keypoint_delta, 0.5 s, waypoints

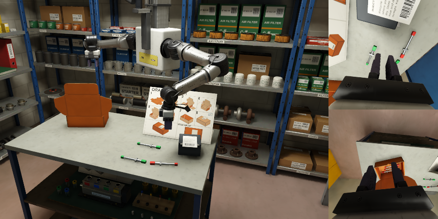R -501 421 1802, 0 100 0, 100 0 -5, 40. L 31 598 1193, 0 100 0, -5 0 -100, 17. Base. Camera 759, 1 39 92, 100 -2 0

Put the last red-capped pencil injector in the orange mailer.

R500500500 L518530390499499501500499501
